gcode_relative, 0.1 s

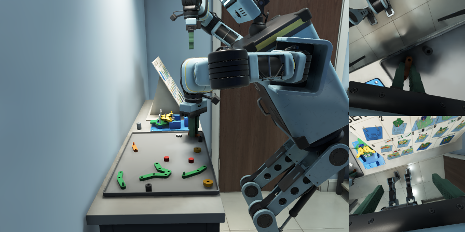R 398 -169 1145, 0 0 -100, 0 -100 0, 110. L 393 195 840, 0 0 -100, 58 81 0, 12. Base. Camera 406 1185 1181, 6 -96 -27, -100 -5 -3

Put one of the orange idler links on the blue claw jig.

T2 G91 G1 X0.3 Y-1.0 Z10.9 A0.0 B0.0 C6.2 S0.0
